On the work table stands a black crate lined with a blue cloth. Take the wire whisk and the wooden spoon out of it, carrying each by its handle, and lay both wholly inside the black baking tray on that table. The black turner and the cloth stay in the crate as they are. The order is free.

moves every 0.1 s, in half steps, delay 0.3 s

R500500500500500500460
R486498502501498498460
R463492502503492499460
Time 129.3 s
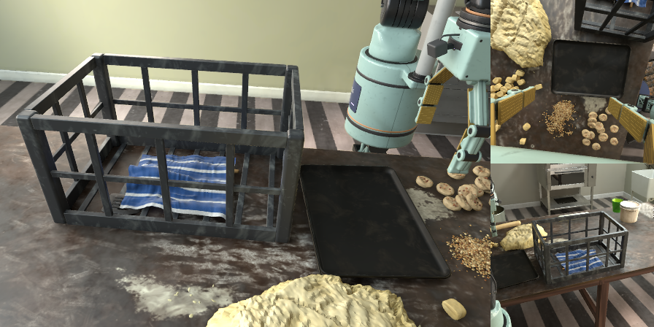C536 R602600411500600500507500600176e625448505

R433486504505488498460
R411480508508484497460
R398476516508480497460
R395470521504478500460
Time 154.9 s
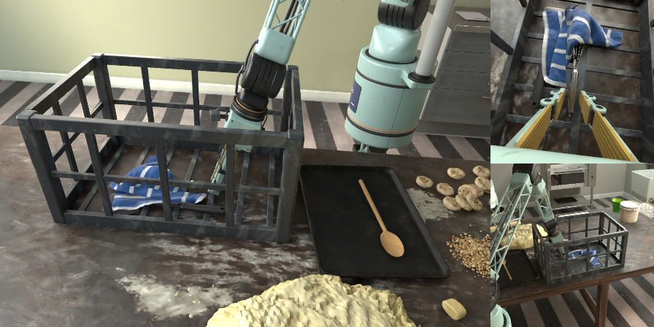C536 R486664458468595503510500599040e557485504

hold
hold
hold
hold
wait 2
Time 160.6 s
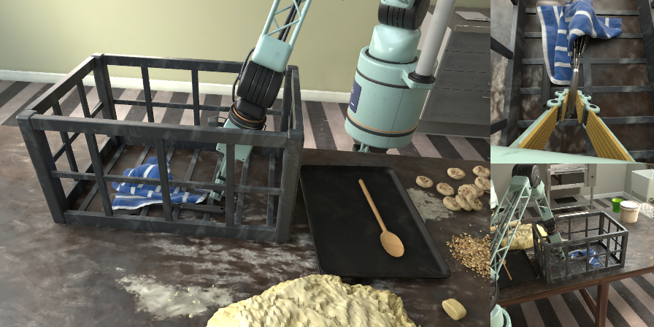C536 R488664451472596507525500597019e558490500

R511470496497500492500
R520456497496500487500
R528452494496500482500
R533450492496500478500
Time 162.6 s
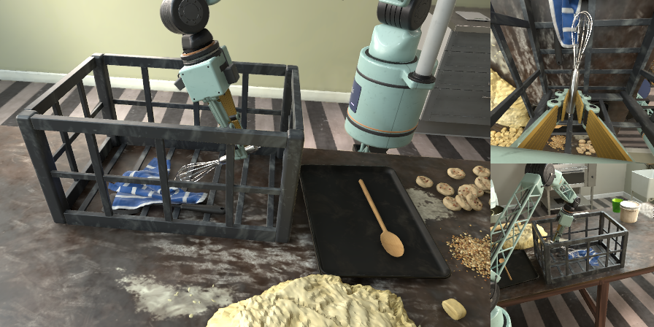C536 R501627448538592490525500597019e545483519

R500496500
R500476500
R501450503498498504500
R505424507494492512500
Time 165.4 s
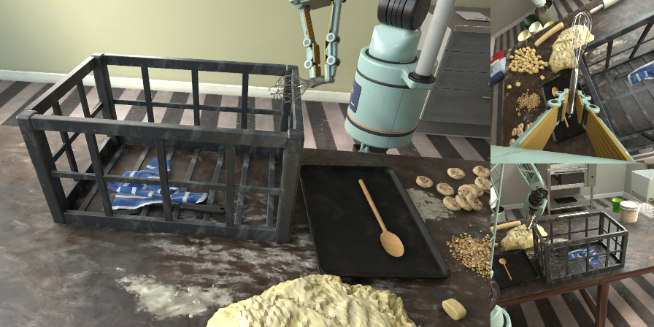C536 R551582455509584446416535541019e602426558

R552596504505474516500
R541604507509476513500
R534608508512480513500
R529608510512482511500
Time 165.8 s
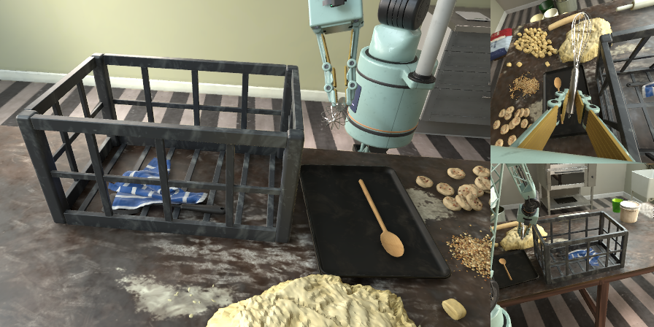C536 R563599454510586449405524522019e599430548

R526608511513484509500
R521608511513486509500
R520608510514486507500
R517610511514486507500
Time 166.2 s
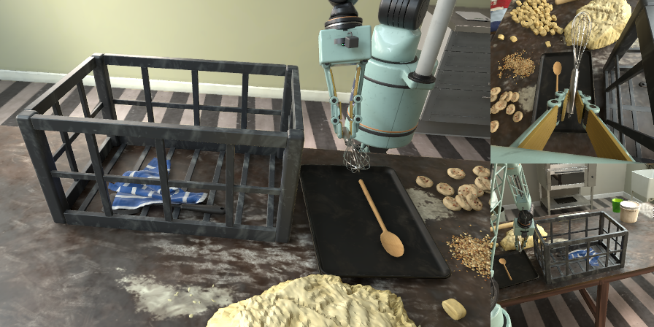C536 R570622456509590458402515510019e593439532

R513608509512488506500
R508600506509490505500
R504586504505494503500
R502562501
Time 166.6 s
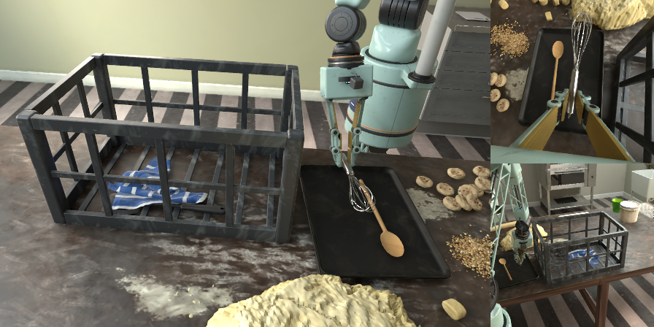C536 R573646458509594468400510501019e587454515

R500538500499500502500
R500524500
R498522499499500502521
R498514499500500500500
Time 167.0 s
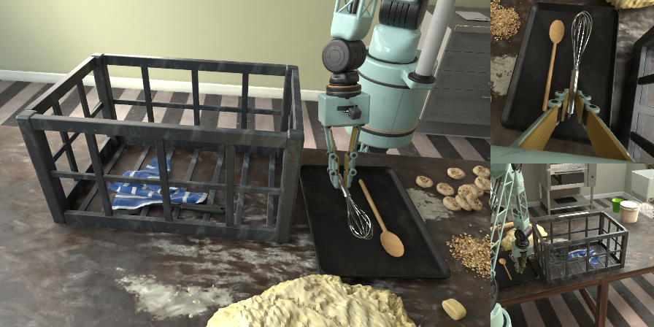C536 R574660459509595471400509498019e581465505

hold
R500498500
hold
hold
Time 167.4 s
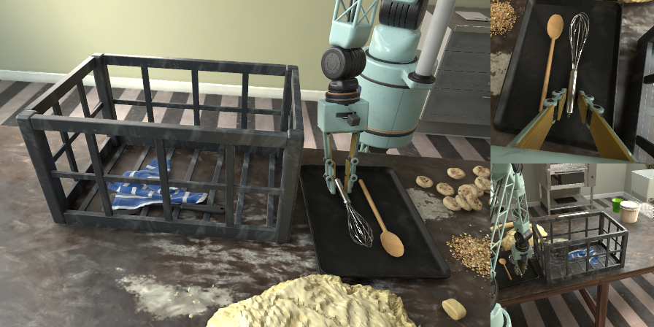C536 R574663459509595471400508498040e580467503

hold
hold
hold
hold
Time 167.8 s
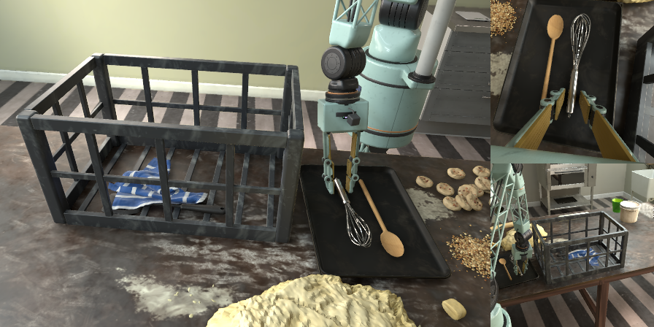C536 R574663459509595471400508498040e580467503

R500476500
R498450499498502499500
R497420496496506498500
R494404490496510498484
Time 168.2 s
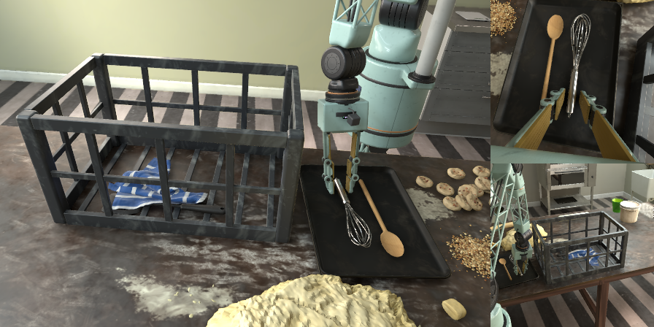C536 R574662458509595471400508498040e581466504

R494394486496512496500
R491390482494514495500
R484392478492516494500
R482390478492516494500
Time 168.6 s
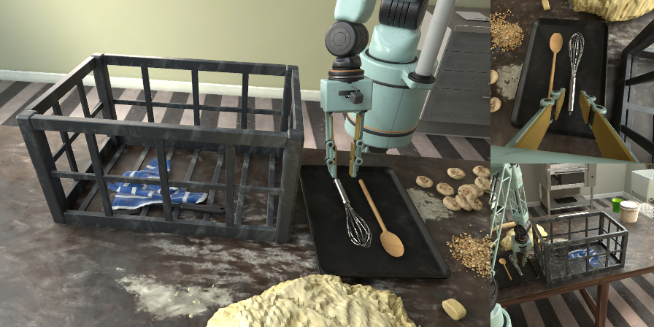C536 R573643457508594467401510504033e588451516

R480392478493516492500
R475392478493516492500
R469392477496518491500
R463394477496518491500
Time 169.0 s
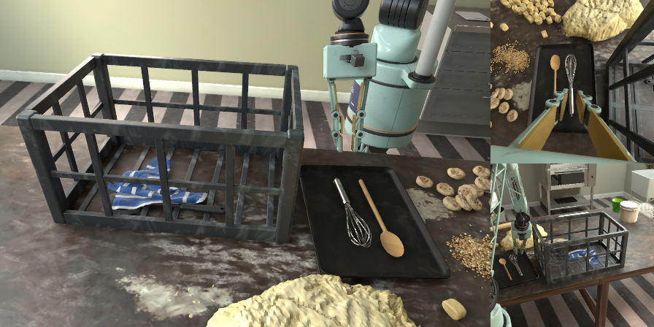C536 R569620452507592462402514515024e597438532

R454398476497518492500
R445404481496520494500
R430414483498522495500
R419424488499524497500
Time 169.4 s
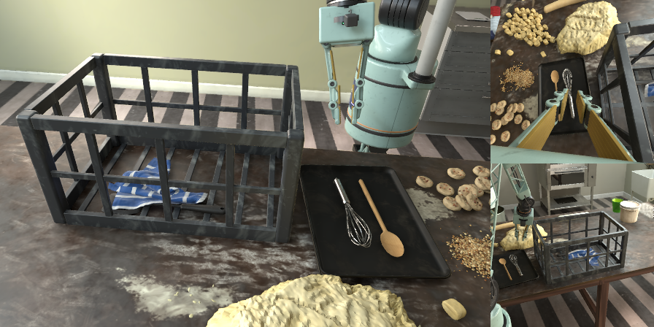C536 R562597448507591459406520528024e602431544

R405442492502526501500
R395462494503528504500
R390484500502530505500
R386504503504530506500
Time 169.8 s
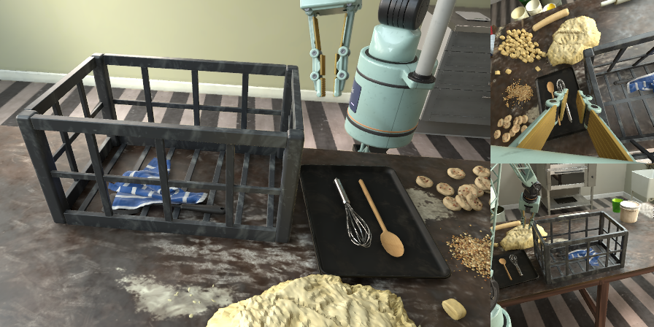C536 R545581446502591458413522543024e602428550

R386520507503530508500
R387534506503530508500
R392542510503528508500
R392548510503528508500
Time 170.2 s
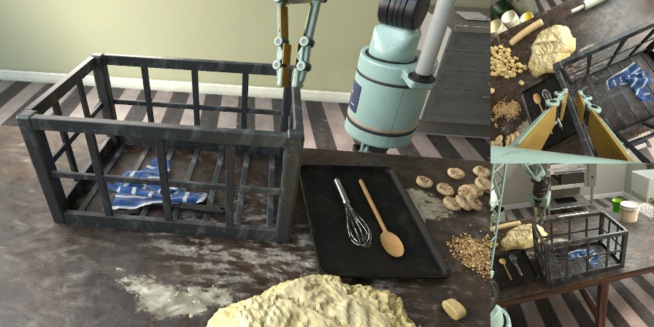C536 R522580447492592462423519561024e594432548

R393552511503528508500
R398554511501526507500
R400556512501526507500
R399558514501524507500
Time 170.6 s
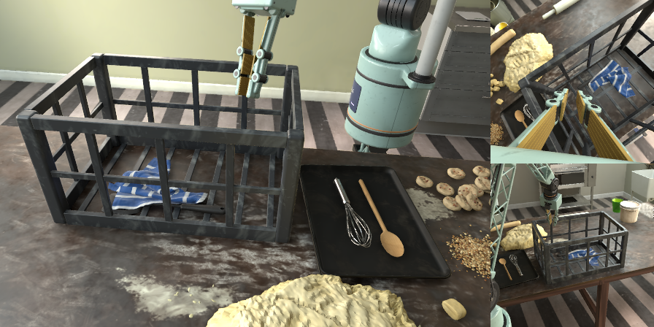C536 R500589449483592466436515575024e583439542

R400562512502524505500
R402564513503524504500
R402564511503524504500
R403564514502524505500
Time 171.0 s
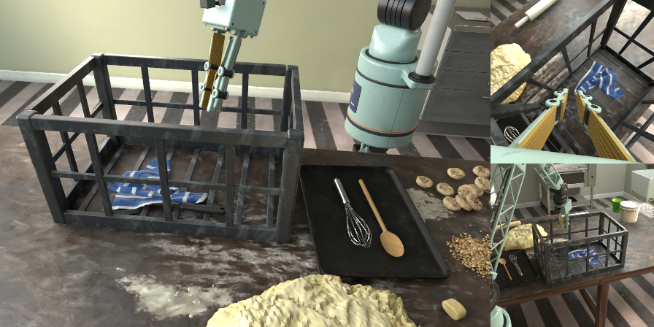C536 R479600452476592471449514585024e570449537

R403564514502524505500
R404566512502524505500
R404566512504524504500
R403568514504524504500
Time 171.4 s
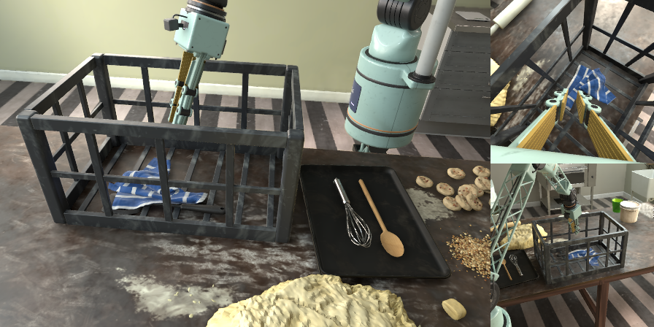C536 R458612454471593477464512593024e556462532

R406570513504524504500
R409574512504524504500
R410576510505526503500
R411578511507526504500
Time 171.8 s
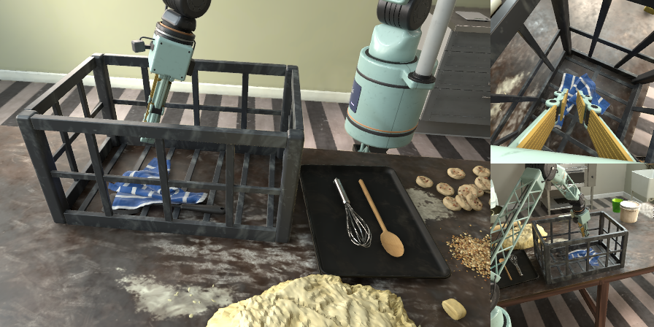C536 R438625457468594485480508598024e543478527

R420582511507526504500
R431580508507526504500
R448566505507520504500
R467548503504514504500
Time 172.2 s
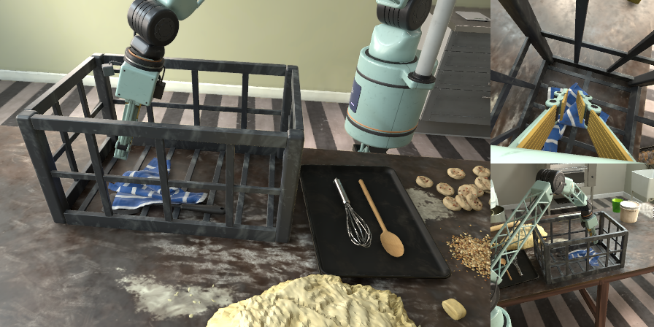C536 R420640460468595496499504600024e530500521

R486524502502506505500
hold
R503506499
hold
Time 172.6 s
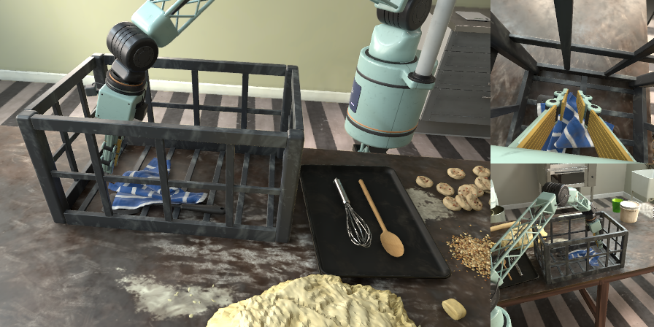C536 R412650461467594503510500600024e525514518

hold
hold
hold
R499502497
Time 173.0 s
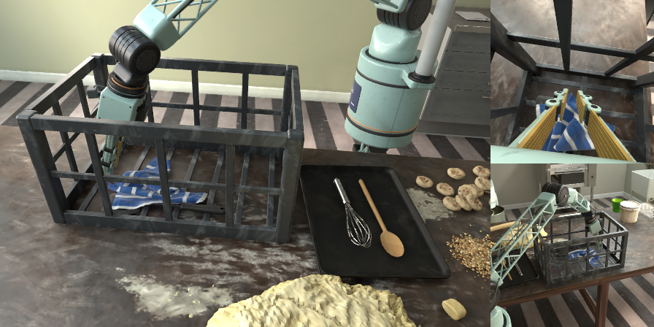C536 R412650461466594503509500600024e525514518

hold
hold
hold
R503518499
R503538499
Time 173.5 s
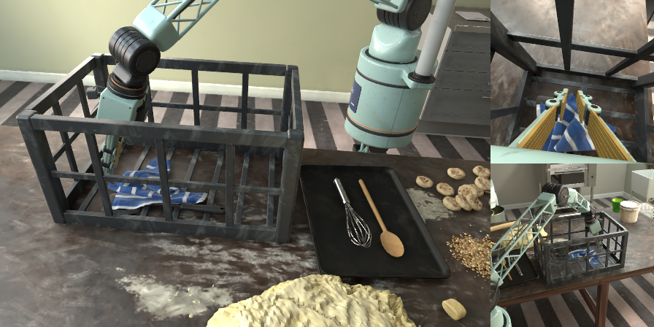C536 R412651460466594503509500600024e525514517

R501550498
R501546498
R502540496
R501534498
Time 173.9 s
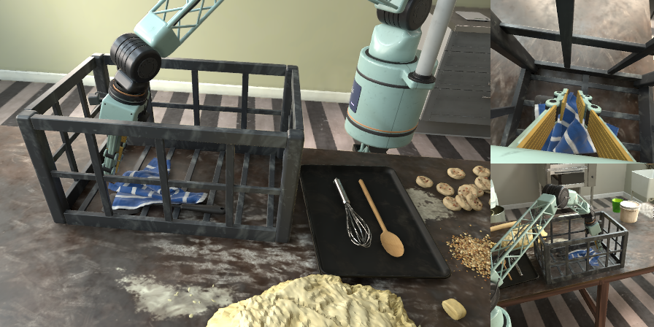C536 R412657460466594503510500600024e524518516

R500524500
R502520501
R502516501
hold
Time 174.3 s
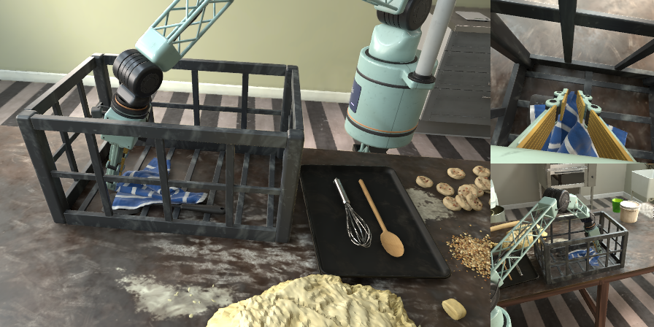C536 R413664460466594503509500600024e523522515

R500508500500500500490
R500508500500500500490
R500508500500500500490
R499506502500500500493
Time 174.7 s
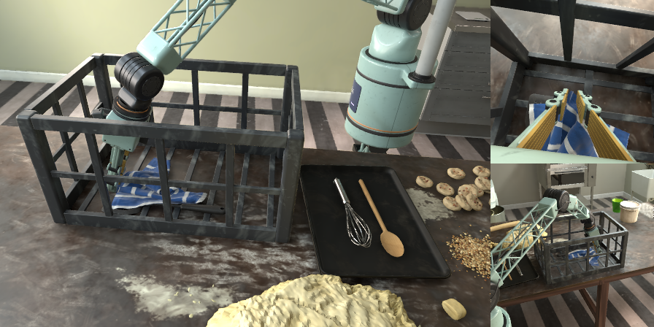C536 R413665460466594503509500600024e523523515

R499506502500500500493
hold
R500504500500500500495
hold
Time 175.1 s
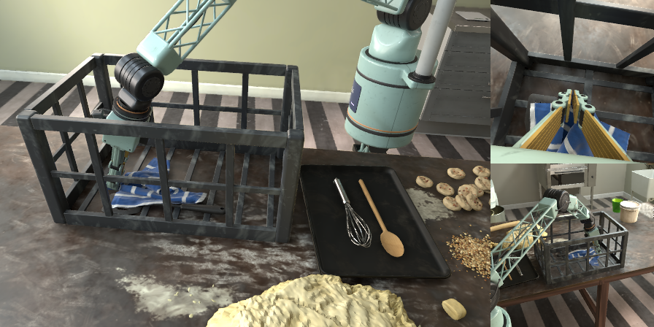C536 R413665460466594503510500600003e523523515

hold
hold
hold
hold
hold
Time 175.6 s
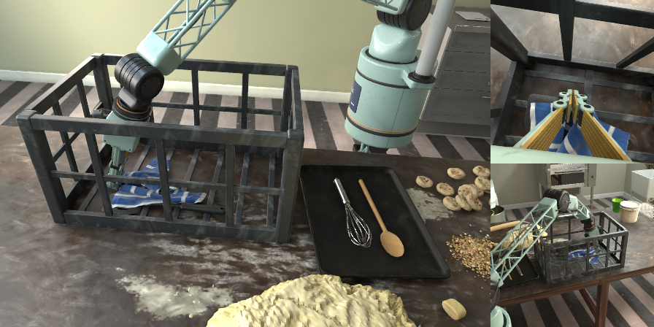C536 R413665460466594503510500600001e523523515

hold
R508484502
R517462506501500498500
R530436511503502499500
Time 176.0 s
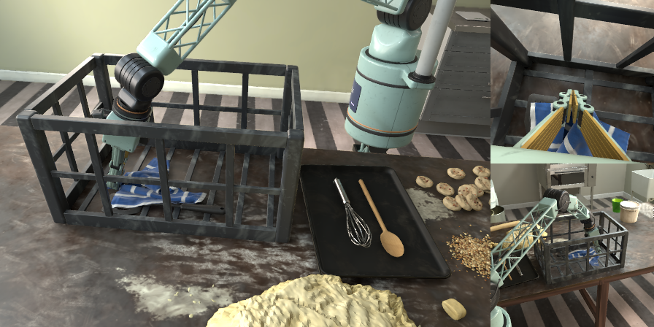C536 R413665460466594503510500600001e523523515

R544426515504502497500
R559424521504502496500
R569426528506502496500
R584438534509502496500
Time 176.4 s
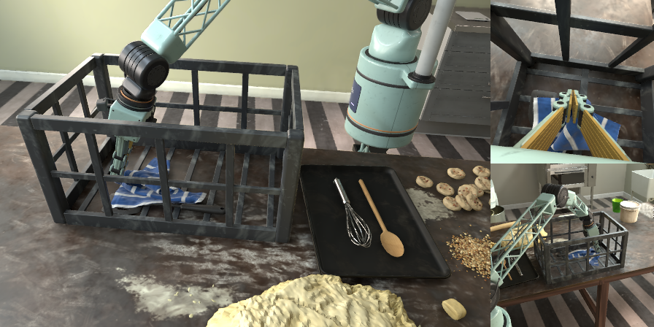C536 R419655462466594504510499599001e528511517

R598450536510504494500
R604464539511504492500
R605476540511504492500
R604494539511504492500
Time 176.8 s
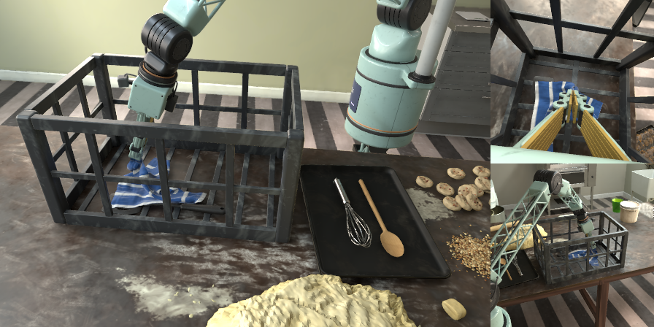C536 R436642468467594508511496599001e538491519

R602508538511504492500
R595524537511504492500
R593534538511506492500
R588542534509504491500
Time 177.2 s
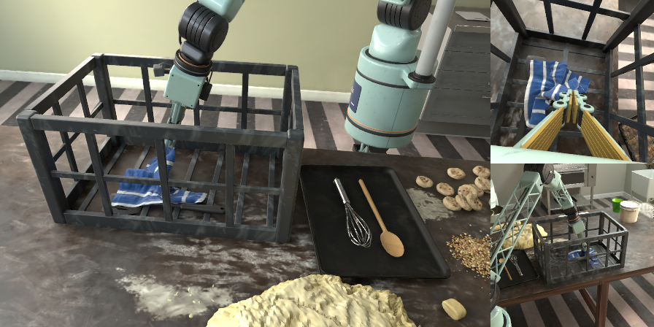C536 R457640476469594513512490599001e549478520

R583548531508504493500
R570548529507504495500
R561548522507502495500
R551548519507502495500
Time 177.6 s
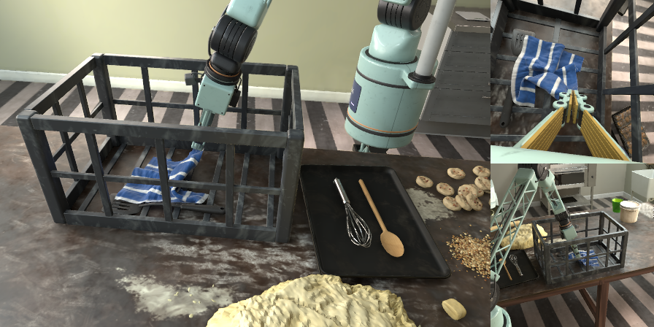C536 R476648483472594518514485598001e554475517

R546548519
R537542515504502496500
R529530510503502495529
R513514505
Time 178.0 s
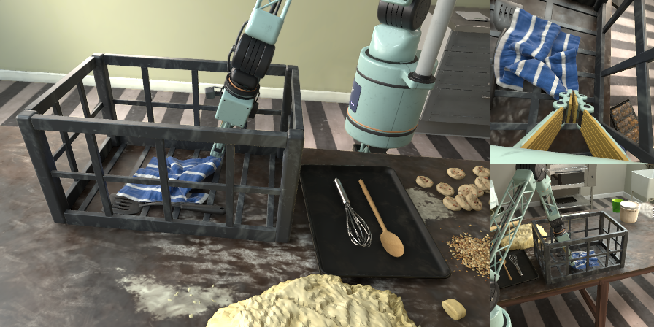C536 R487658487473594522515482597001e555478513

R505504503
hold
R500502500500500500500
hold
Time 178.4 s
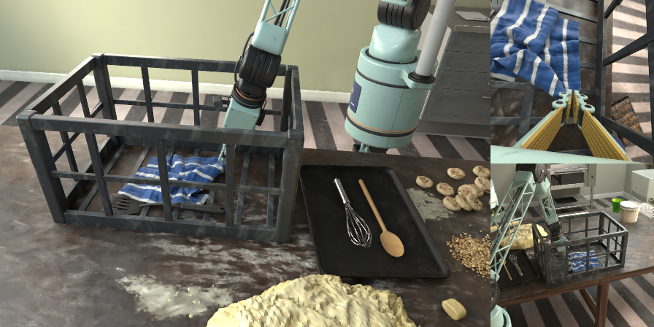C536 R491662489475594523515480597016e554480511

R500500500
hold
hold
hold
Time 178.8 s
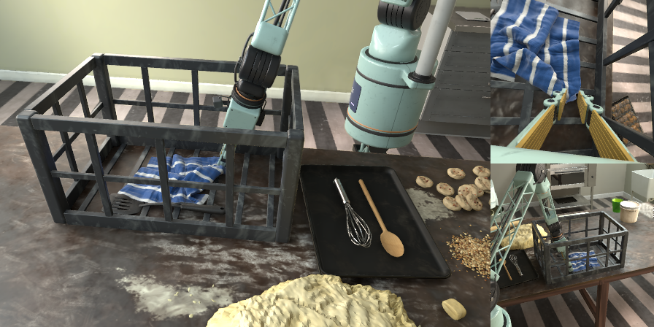C536 R491662489475594523515480597030e554480511

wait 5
R496478498
R494454495
R489424490
R485410486497500501500
R482400482493500501500
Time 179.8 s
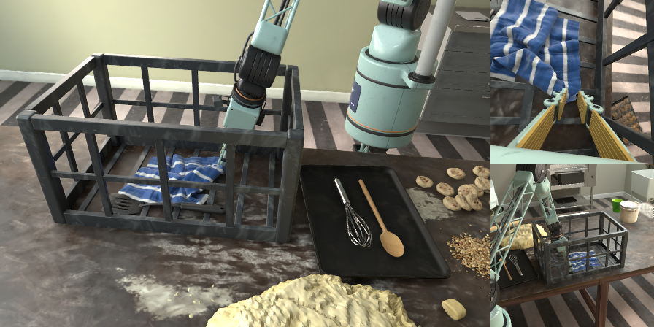C536 R490659488475594523515480597030e556477513

R486398479490502502500
R487400478488502501500
R489398477487500503540
R489396477487500503540
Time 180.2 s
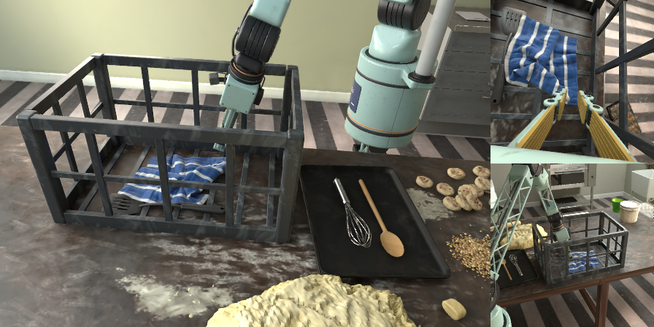C536 R488640485474595519515484598031e562465521

R492398476489500504540
R489398477489500504536
R491398478489500504500
R491396478489500504500
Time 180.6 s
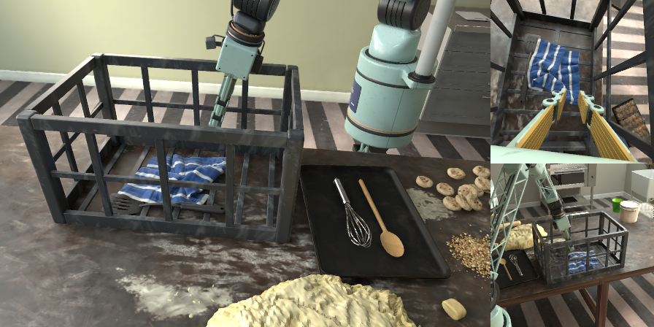C536 R486618480472595511516493599046e570453530

R492400476488500505500
R493404478491500504500
R494412481492500503500
R494434481492500503500
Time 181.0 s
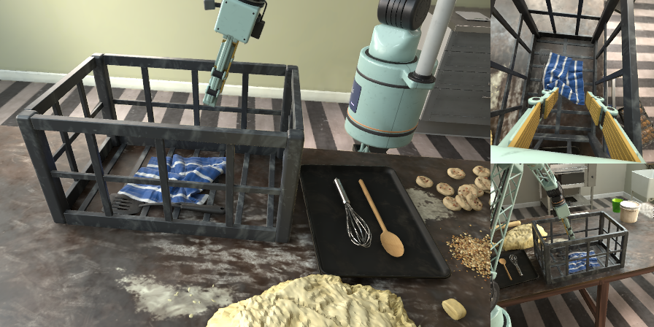C536 R484596475469595503516502599075e579443538

R496456489
R498480495
hold
hold
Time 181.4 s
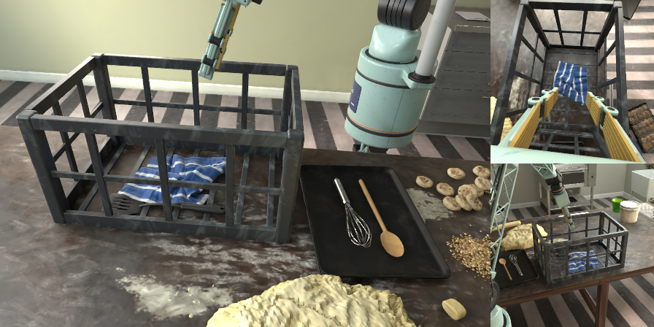C536 R483579472467594498516508598075e584438543

hold
hold
hold
hold
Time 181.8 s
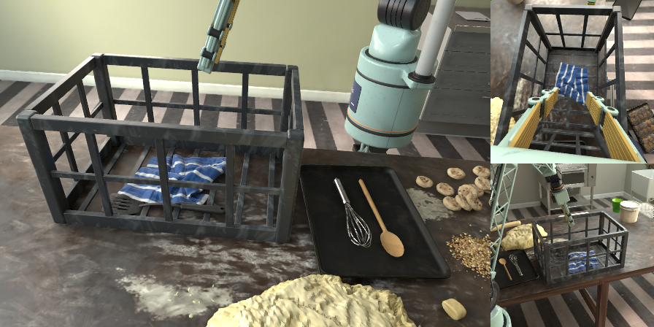C536 R482578471467594498516508598075e584438543

hold
hold
hold
hold
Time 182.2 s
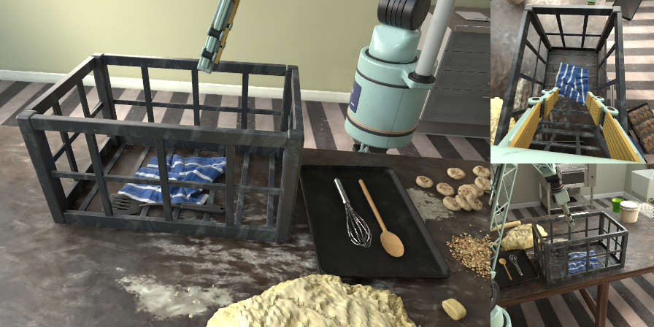C536 R482578471467594497516508598075e584438543

hold
hold
hold
hold
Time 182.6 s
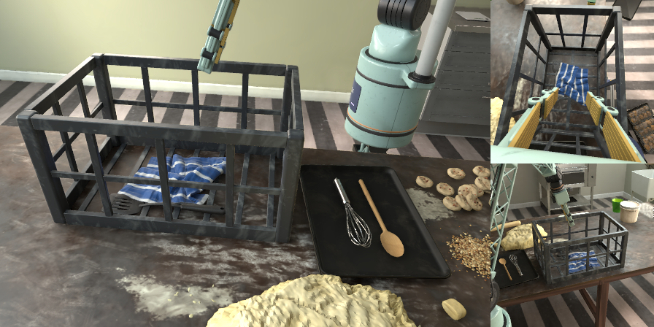C536 R482578471467594497516508598075e584438543

done
